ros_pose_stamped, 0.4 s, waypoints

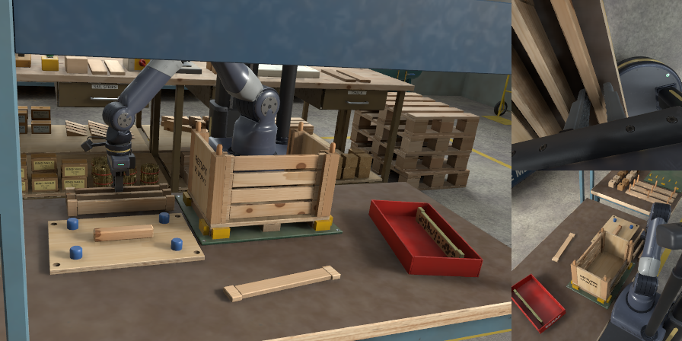R 204 -455 14, 0 1 -100, -100 -1 0, 22. Base. Camera 1649 -642 635, -87 36 -34, 35 93 10
pose: {position: {x: 0.2037, y: -0.4551, z: 0.0138}, orientation: {x: -0.711, y: 0.704, z: 0.001, w: 0.002}}
gripper: {position: 0.0222}
base: {forward: 0.0000, left: 0.0000, turn_left: 0.000}

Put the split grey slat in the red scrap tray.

pose: {position: {x: 0.2044, y: -0.4542, z: 0.0335}, orientation: {x: -0.710, y: 0.704, z: 0.002, w: 0.003}}
gripper: {position: 0.0282}
